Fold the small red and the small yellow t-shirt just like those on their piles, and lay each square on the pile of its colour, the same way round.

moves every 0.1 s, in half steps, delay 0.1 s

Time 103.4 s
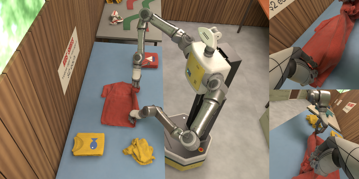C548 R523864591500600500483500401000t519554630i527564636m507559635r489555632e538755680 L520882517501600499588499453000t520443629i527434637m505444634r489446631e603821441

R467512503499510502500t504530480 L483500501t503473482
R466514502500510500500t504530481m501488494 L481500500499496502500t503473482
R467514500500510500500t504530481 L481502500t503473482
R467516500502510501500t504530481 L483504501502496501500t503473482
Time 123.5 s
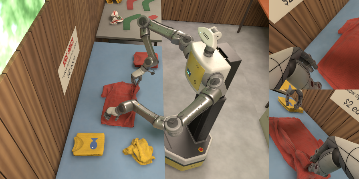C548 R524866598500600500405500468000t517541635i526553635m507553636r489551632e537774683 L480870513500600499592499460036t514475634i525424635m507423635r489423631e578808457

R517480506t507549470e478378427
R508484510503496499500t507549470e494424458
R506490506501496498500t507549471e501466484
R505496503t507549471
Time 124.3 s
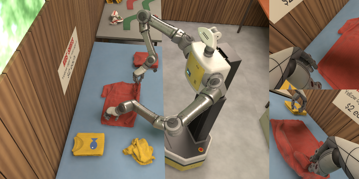C548 R527862599500600500407500462000t517541635i526553635m507553636r489551632e534753672 L479870513500600499592499460036t514475634i525424635m507423635r489423631e578808457

Rt507549471
Rt507549471
Rt507549471
R494490494505500492500t507549471e501482491
R483480489510500480500t507549471e506458483
R483468486512500474500t507549471e510444480
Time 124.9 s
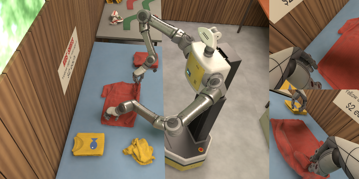C548 R526861598505600502407505462000t517541635i526553635m507553636r489551632e535749670 L480870513500600499592499460036t514475634i525424635m507423635r489423631e578808457

R487458487510500473500t507549471e515440481
R491466492507502481500t507549471e510458485
R490486496504502490500t507549471e501488491
R486502500502504497500t507549471e494504494
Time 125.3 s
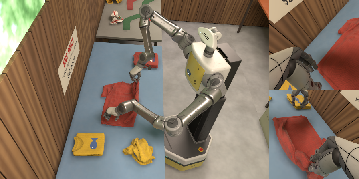C548 R523855596521597509410523464000t517541635i526553635m507553636r489551632e537740668 L480870512500600499592499460036t514475634i525424635m507423635r489423631e578808457

R479508503502506497500t507549471e492508490
R475512503503508495500t507549471e489514491
R471512501503508495500t507549471e488520497
R470514502502508497500t507549471e488526500
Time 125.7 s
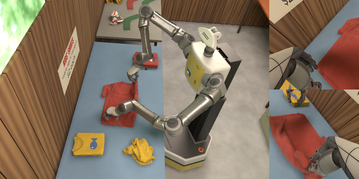C548 R519857597525596509409526468000t517541635i526553635m507553636r489551632e536742668 L480870513500600499592499460036t514475634i525424635m507423635r489423631e578808457

R470518502500508496500t507549471e488530500
R470520502500508496500t507549471e487534501
R473520502501508498500t507549471e487536501
R475522503501508498500t507549471e487538501
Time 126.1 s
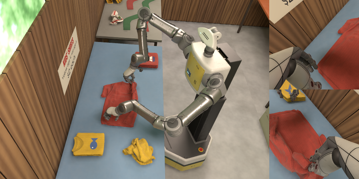C548 R511861597530595508408531475000t517541635i526553635m507553636r489551632e533750669 L480870513500600499592499460036t514475634i525424635m507423635r489423631e578808457

R476524501501508498500t507549471e487540501
R477524502501508498500t507549471e488536497
R477526502501506498500t507549471e488524490
R479526503500506500500t507549471
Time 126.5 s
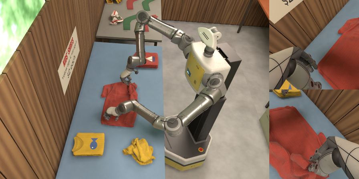C548 R506866598532594507408533480000t517541635i526553635m507553636r489551632e532756669 L480870513500600499592499460036t514475634i525424635m507423635r489423631e578808457

R482528503500506500500t507549471
R485526502500504500500t507549471
R486522503500504500500t507549471
R492516502500504500500t507549471
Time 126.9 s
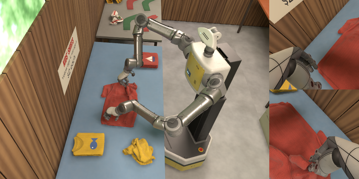C548 R501873598533594506407534483000t517541635i526553635m507553636r489551632e530760667 L480870513500600499592499460036t514475634i525424635m507423635r489423631e578808457

R494512501t507549471
R498506499t507549471
Rt507549471
Rt507549471
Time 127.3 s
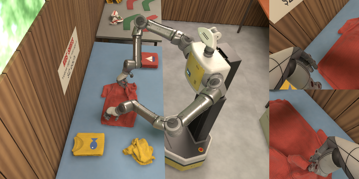C548 R499876598534594506407534485000t517541635i526553635m507553636r489551632e529763666 L480870513500600499592499460036t514475634i525424635m507423635r489423631e578808457

Rt507549471
Rt507549471
Rt507549471
Rt507549471
Rt507549471
R503502499t507549471
R507512500t507549471
R511524498t507549471
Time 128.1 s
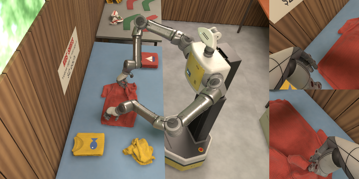C548 R500877598533594506407534485000t517541635i526553635m507553636r489551632e528764666 L480870513500600499592499460036t514475634i525424635m507423635r489423631e578808457

R511528498t507549471
R507530500t507549471
R504530500t507549471e491522487
R500530500t507549471
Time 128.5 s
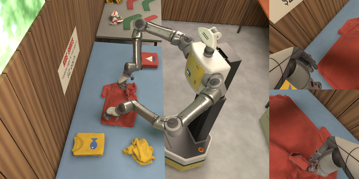C548 R501884598534594506407534485000t517541635i526553635m507553636r489551632e527769665 L480870513500600499592499460036t514475634i525424635m507423635r489423631e578808457

R496528500t507549471
R496526500t507549471
R497514501t507549471
Rt507549471
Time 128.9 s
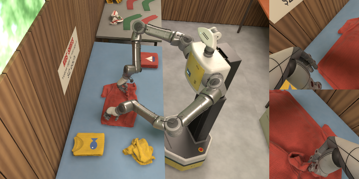C548 R500890598534594506407534485000t517541635i526553635m507553636r489551632e526773663 L479870513500600499592499460036t514475634i525424635m507423635r489423631e578808457

Rt507549471
Rt507549471
Rt507549471
Rt507548472i491474486m498485491
Rt504533484i495486493m499495495r500507501
R503498499t499504496i499508499m500514500r500515501
Rt497484500i500519500m500522500r500527502
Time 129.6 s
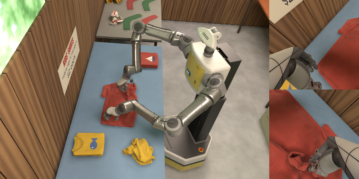C548 R500890598533594506407534485000t517542635i524555636m507554636r489555632e526773664 L480870513500600499592499460036t514475634i525424635m507423635r489423631e578808457

Rt497480500i501521499m500520500r500518499
Rt496479500i500519499m500515499r500511498
Rt499492500i500508500m500506500r500503498
Rt500499500i500501500m500502500
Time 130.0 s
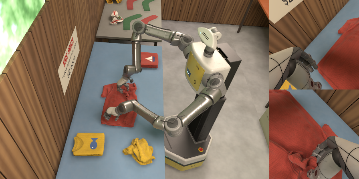C548 R500890598533594506407534485034t514526634i525576635m507575635r489576632e526773664 L480870513500600499592499460036t514475634i525424635m507423635r489423631e578808457

R500498500 L504498500
R488498500 L510498504
R476498501i500499500 L513498509
R468494501500500504500 L519498515
